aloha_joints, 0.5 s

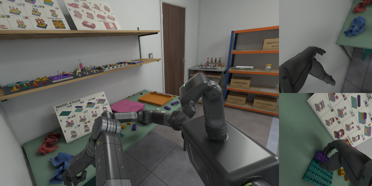R joints 68 60 -42 88 33 -100 56, 554 -522 30, -17 -14 -98, 63 -77 0, 31, tips 15 21 125, 23 68 125, 6 68 125, -10 43 56, -22 41 51. L joints 117 13 -76 91 69 -98 74, 547 -22 218, 0 0 -100, -100 0 0, 96, tips 15 12 123, 23 -106 124, 6 -106 125, -10 -40 66, -21 -39 60. Torso joints 151. Base. Camera 369 354 648, -10 -94 -34, -99 14 -9
[2.047, 0.230, -1.331, 1.597, 1.197, -1.718, 1.294, 1.00, 0.015, 0.012, 0.123, 0.023, -0.106, 0.124, 0.006, -0.106, 0.125, -0.010, -0.040, 0.066, -0.021, -0.039, 0.060, 1.186, 1.041, -0.736, 1.541, 0.573, -1.746, 0.981, 0.33, 0.015, 0.021, 0.125, 0.023, 0.068, 0.125, 0.006, 0.068, 0.125, -0.010, 0.043, 0.056, -0.022, 0.041, 0.051, 0.151, 0.000, 0.000, 0.000]

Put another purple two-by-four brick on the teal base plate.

[2.049, 0.230, -1.329, 1.596, 1.197, -1.720, 1.293, 1.00, 0.015, 0.012, 0.123, 0.023, -0.106, 0.124, 0.006, -0.106, 0.125, -0.010, -0.040, 0.066, -0.021, -0.039, 0.060, 1.191, 1.140, -0.671, 1.817, 0.780, -1.780, 0.914, 0.47, 0.015, 0.016, 0.125, 0.023, 0.076, 0.125, 0.006, 0.076, 0.125, -0.010, 0.042, 0.064, -0.021, 0.040, 0.057, 0.150, 0.000, 0.000, 0.000]
